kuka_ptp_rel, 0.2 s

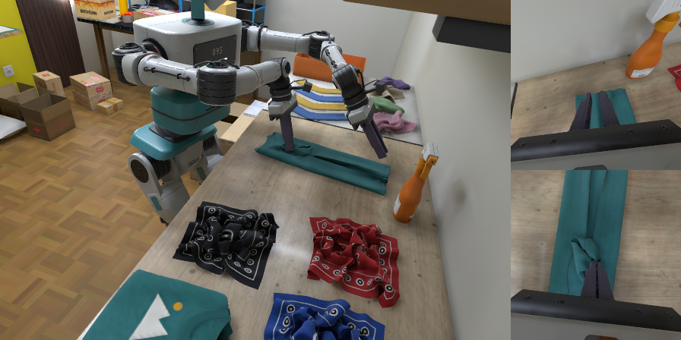R joints 97 5 -96 103 -102 83 -90, 418 61 899, 29 5 -95, 16 -99 0, 2. L joints 93 25 -93 80 55 -73 70, 691 149 952, 63 11 -77, 16 -99 0, 20. Torso joints 321. Base. Camera 820 -808 1466, -42 70 -58, 82 57 9

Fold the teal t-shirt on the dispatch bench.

R: PTP_REL {A1 0.13, A2 -0.38, A3 -0.13, A4 -0.25, A5 0.07, A6 0.33, A7 0.03}
R: GRIP(23.8)
